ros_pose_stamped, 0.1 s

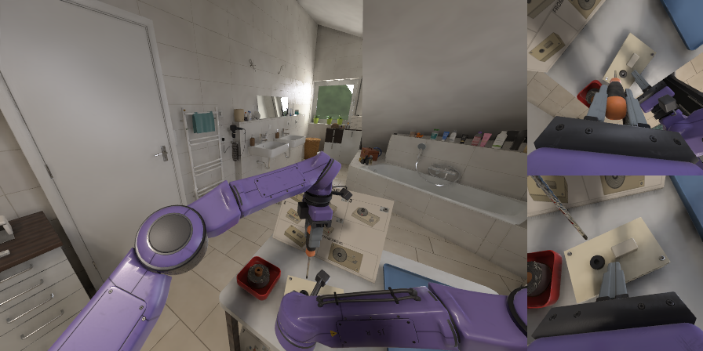R 486 -40 56, 65 -21 -73, -32 -95 -1, 0. L 560 -23 233, 0 0 -100, -95 -30 0, 29. Base. Camera 137 21 591, 90 21 -38, 23 -97 0
right_pose: {position: {x: 0.4862, y: -0.0401, z: 0.0559}, orientation: {x: 0.918, y: -0.152, z: 0.361, w: 0.055}}
right_gripper: {position: 0.0000}
left_pose: {position: {x: 0.5605, y: -0.0234, z: 0.2327}, orientation: {x: -0.808, y: 0.590, z: 0.000, w: 0.000}}
left_gripper: {position: 0.0289}
base: {forward: 0.0000, left: 0.0000, turn_left: 0.000}

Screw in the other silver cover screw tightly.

right_pose: {position: {x: 0.4875, y: -0.0416, z: 0.0459}, orientation: {x: 0.922, y: -0.152, z: 0.353, w: 0.057}}
left_pose: {position: {x: 0.5509, y: -0.0458, z: 0.2340}, orientation: {x: -0.952, y: 0.307, z: 0.001, w: 0.000}}
left_gripper: {position: 0.0000}
base: {forward: 0.0002, left: 0.0000, turn_left: 0.000}
